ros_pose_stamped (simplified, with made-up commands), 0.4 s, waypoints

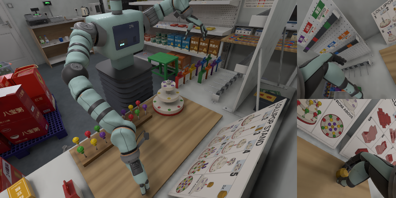R 641 -416 32, 0 1 -100, 93 -36 -1, 23, tips 13 18 105, 18 54 106, 3 52 106. L 420 201 357, 0 0 -100, -87 -50 0, 81, tips 13 10 103, 18 -89 104, 3 -90 105. Base. Camera 838 -525 577, -60 52 -61, 69 72 -7
right_pose: {position: {x: 0.6408, y: -0.4158, z: 0.0321}, orientation: {x: -0.824, y: -0.566, z: -0.001, w: 0.003}}
right_gripper: {position: 0.0231}
right_thumb: {thumb_x: 0.0127, thumb_y: 0.0176, thumb_z: 0.1048}
right_index: {index_x: 0.0177, index_y: 0.0544, index_z: 0.1058}
right_middle: {middle_x: 0.0032, middle_y: 0.0522, middle_z: 0.1057}
left_pose: {position: {x: 0.4204, y: 0.2009, z: 0.3571}, orientation: {x: 0.866, y: -0.500, z: -0.001, w: 0.001}}
left_gripper: {position: 0.0806}
left_thumb: {thumb_x: 0.0127, thumb_y: 0.0103, thumb_z: 0.1033}
left_index: {index_x: 0.0178, index_y: -0.0890, index_z: 0.1043}
left_middle: {middle_x: 0.0034, middle_y: -0.0895, middle_z: 0.1052}
base: {forward: 0.0000, left: 0.0000, turn_left: 0.000}

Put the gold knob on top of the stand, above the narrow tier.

right_pose: {position: {x: 0.6296, y: -0.3954, z: 0.0573}, orientation: {x: -0.800, y: -0.600, z: -0.002, w: 0.002}}
right_gripper: {position: 0.0042}
right_thumb: {thumb_x: 0.0149, thumb_y: 0.0403, thumb_z: 0.0978}
right_index: {index_x: 0.0167, index_y: 0.0394, index_z: 0.1006}
right_middle: {middle_x: 0.0041, middle_y: 0.0455, middle_z: 0.1021}
left_pose: {position: {x: 0.4205, y: 0.2009, z: 0.3570}, orientation: {x: 0.866, y: -0.500, z: -0.001, w: 0.001}}
